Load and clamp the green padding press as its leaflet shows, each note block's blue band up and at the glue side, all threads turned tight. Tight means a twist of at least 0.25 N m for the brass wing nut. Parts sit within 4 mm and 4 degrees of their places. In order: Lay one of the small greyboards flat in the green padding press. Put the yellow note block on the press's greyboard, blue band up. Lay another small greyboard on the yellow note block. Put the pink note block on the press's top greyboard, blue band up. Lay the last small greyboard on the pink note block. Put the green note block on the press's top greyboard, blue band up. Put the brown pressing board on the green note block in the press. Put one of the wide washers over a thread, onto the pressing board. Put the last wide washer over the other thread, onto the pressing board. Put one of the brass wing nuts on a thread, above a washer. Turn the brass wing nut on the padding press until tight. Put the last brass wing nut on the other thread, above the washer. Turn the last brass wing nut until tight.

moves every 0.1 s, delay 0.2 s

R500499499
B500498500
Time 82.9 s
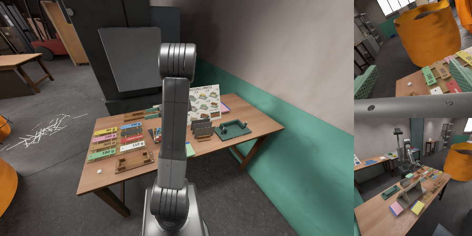C539 R455602385403507478482533592110e500522341

B500491500
B499482500
B499473500
B498464500
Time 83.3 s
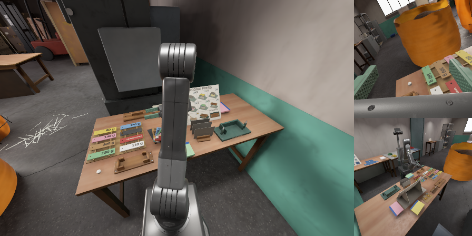C539 R455602385403507478482533592110e500522341

B498457500
B498450500
B498444500
R501500499 B497439500
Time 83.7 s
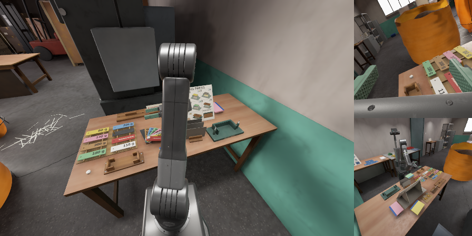C539 R455602385403507478482533592110e498522341

B497435500
B497432500
B497431500
B497430500
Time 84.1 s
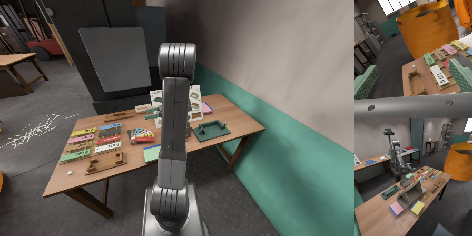C539 R455602385403507478482533592110e497522341

B497430500
B497432500
B497435500
B497439500
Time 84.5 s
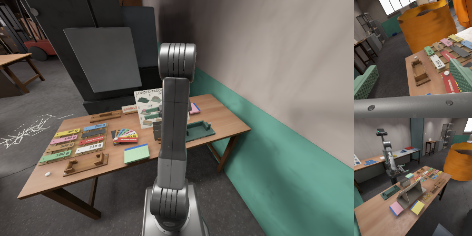C539 R455602385403507478482533592110e496522341

B497444500
B498450500
B498456500
B498464500
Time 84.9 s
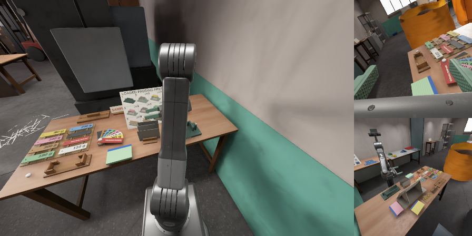C539 R455602385403507478481533592110e497522341

B499472500
B499481500
B500490500
hold
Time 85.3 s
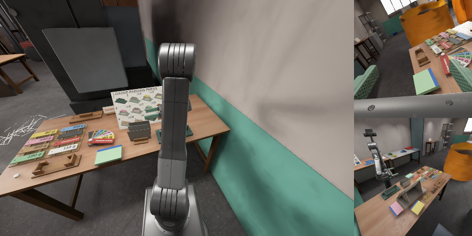C539 R454602385403507478481533592110e499522341

hold
hold
hold
R494510501505499495460
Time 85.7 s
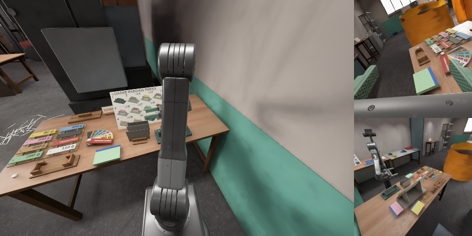C539 R455602385403507478482533592110e500522341

R487523505510498490460
R481534508514498485460
R478541510517498482460
R477544511519497480465
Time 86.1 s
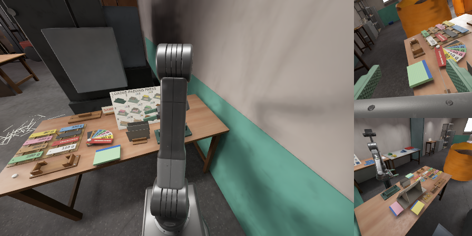C539 R451609386404519477483526595090e498523342

R479542511518497481500
R483534509515498484500
R488524507511499488500
R494512503506499494500
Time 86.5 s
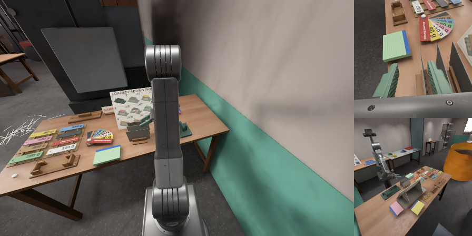C539 R442627391415549482483506598044e490524343

hold
hold
hold
hold
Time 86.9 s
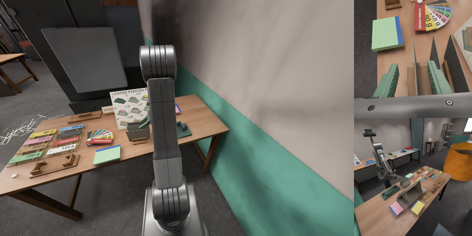C539 R440632393419557485482500598044e486524343

hold
hold
R500499498
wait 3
R494505499501500499486
R487511499
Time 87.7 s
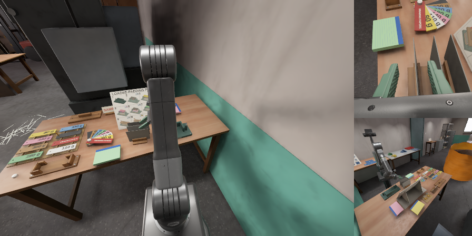C539 R440632393419557485482500598044e486524343

R485516498500499500500
R488517499
R493517499
R496514498
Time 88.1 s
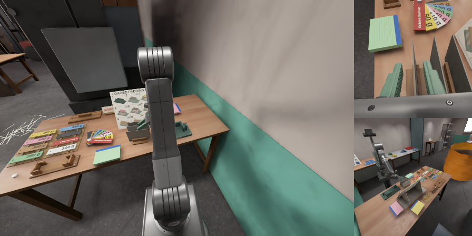C539 R435637393420557485481500598030e483527347

R498508498
hold
hold
R501499499500500500470
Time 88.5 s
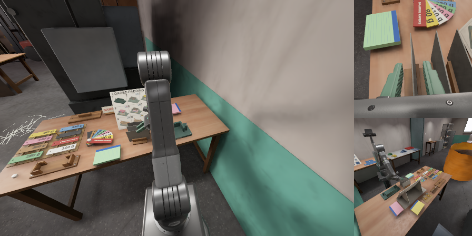C539 R433642392420557485481500598030e482529350

hold
hold
hold
hold
hold
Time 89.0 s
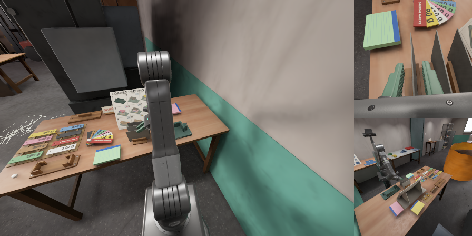C539 R433642392420557485481500598016e482529350

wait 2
R500487499
R501473499501500500500
R507461499504500500500
R515456499507499502500
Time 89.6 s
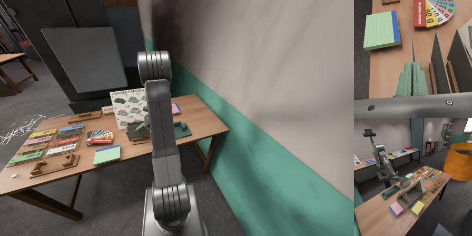C540 R433640392420557485481500598001e482528349

R528454499512498504500
R538456500517498505500
R546460500521498506500
R550467500523497507500
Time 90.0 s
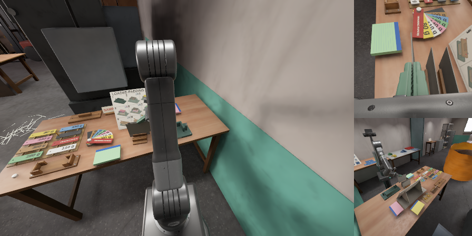C539 R442620393418556492480485597001e490517331

R554480500525497507500
R557494500526497507500
R556509500526497507500
R552522500525497507500
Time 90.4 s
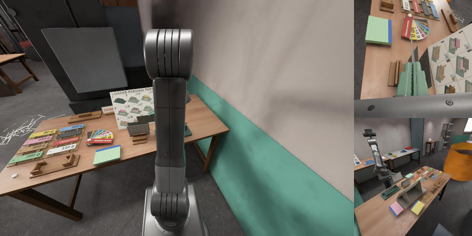C539 R461609393413550505479455587001e497514323

R547532500523497506500
R543539500520497505500
R538543500518497504500
R533543499516498504500
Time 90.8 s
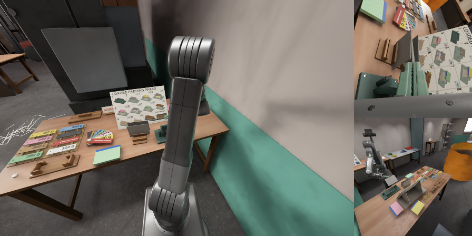C539 R484617393409537518482425563001e511519332

R523536498511499503500
R514526498507499501500
R506513499504499500500
hold
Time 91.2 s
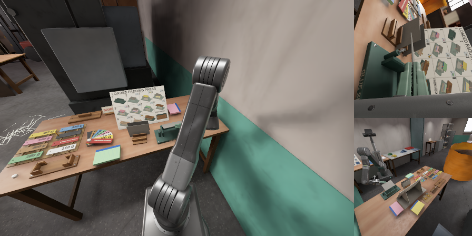C539 R498634392406526522486412544001e528533347

hold
hold
hold
hold
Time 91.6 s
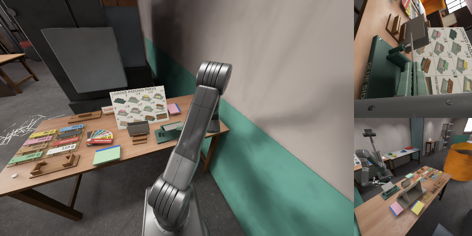C539 R500638392406525523486410541001e531536350

hold
R498499499
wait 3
R495511502
R492523504500501499500
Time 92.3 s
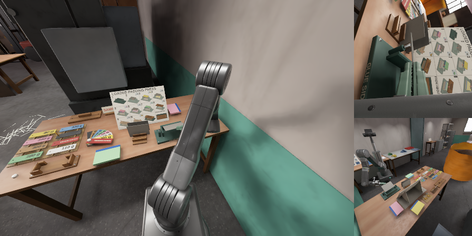C539 R500638392406525523486410541001e530536350

R492529506
R495528506
R497524504
R498518501500500500540
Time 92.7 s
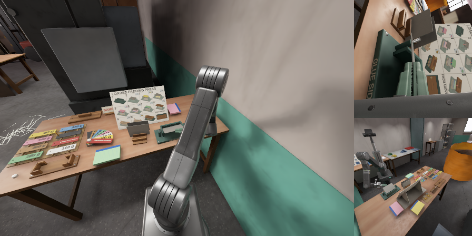C539 R497647395406526523486410542001e532542355

R499509499500500500540
R499503498500500500540
R499499498501500500540
R499499499500500500540
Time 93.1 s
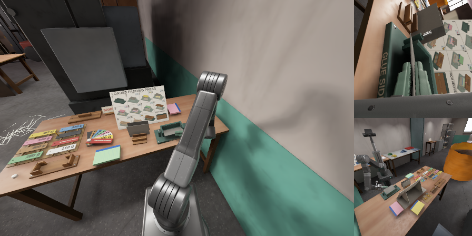C539 R497654395406526524486410542017e534548361

R499499499500499500540
R499499499500499499540
R499499499500500499540
R499499499500500500540
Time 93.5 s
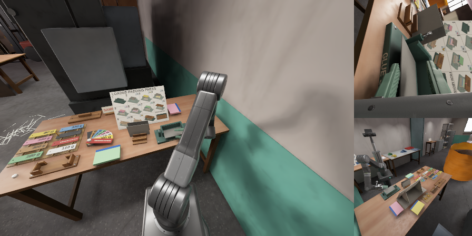C539 R497654395406526523485410541057e534548361

R500500499500500500523
hold
hold
R499498498
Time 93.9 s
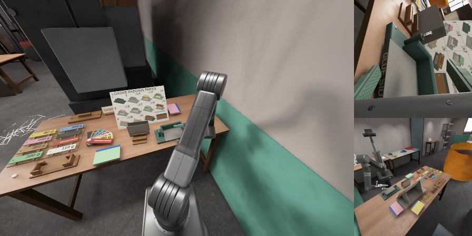C539 R497654395406526523485410542101e534548361

R501495492
R503492489
R500492498
R495494510
R492497516
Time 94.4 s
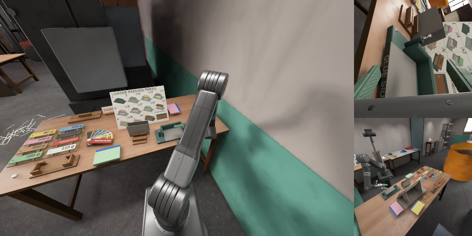C539 R498652393406526523485410541101e534546359

R493498516
R496499509
hold
R499499499
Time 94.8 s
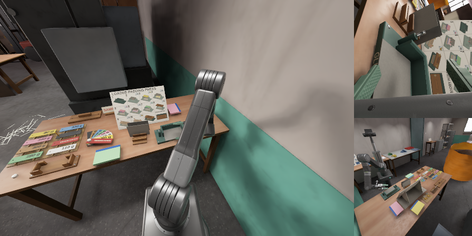C539 R496651399406526523485410542101e531546360

hold
R499497499
R500487496
R501476495500501500500
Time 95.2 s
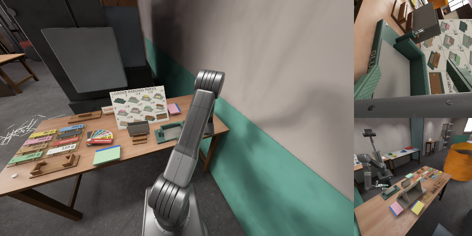C539 R495651400406526523485410542101e531546360

R497465504496504501500
R491459516491507503509
R484461530485511505500
R481465541480515506500
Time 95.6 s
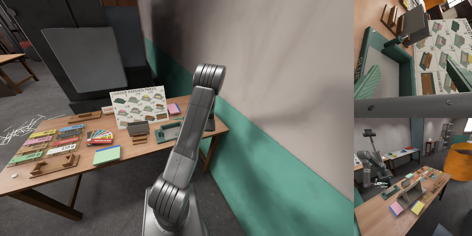C539 R495639401407526526488412546101e528539355

R479467546478516506500
R478467546478517506500
R478467545478517506500
R479467545478517506500
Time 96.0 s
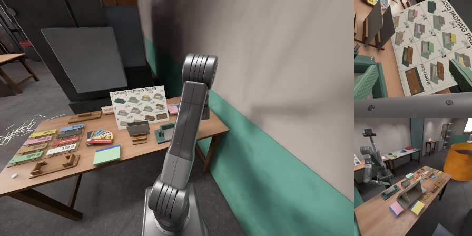C539 R487624419411528537507429570110e518531349

R480468546479517506500
R480468545479517506500
R480470544479517506500
R481470542480517506500
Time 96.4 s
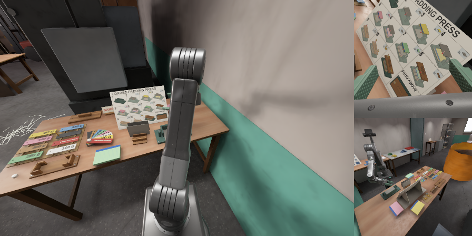C539 R479611439419534548532457584110e508526345

R482472540480516505500
R483473538481515505500
R484475537482514505500
R484475536482514505500
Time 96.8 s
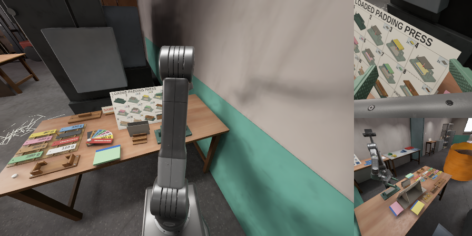C539 R471598457428543554554487583110e500524344

R484475536483514504500
R484476534483514504500
R487480527486512504500
R491485520490509503500
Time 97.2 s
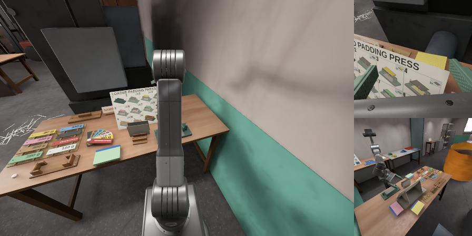C539 R464588473435553555570512571110e494528350

R496491510495505502500
R498496502
hold
hold
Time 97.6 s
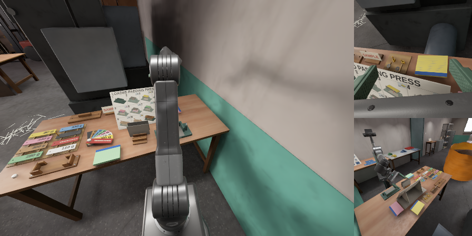C540 R461583480439558555576523560110e490532355

R500500499500500500500
hold
R500497499
R500490499e500492501
R500482499e500483501
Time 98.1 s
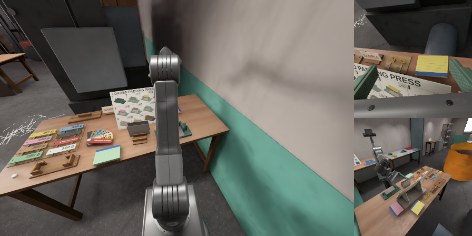C539 R461583480439557555576524560110e490532355

R500476499e500478501
R500473498e500478500
R500474499e500479500
R500477499e500480501
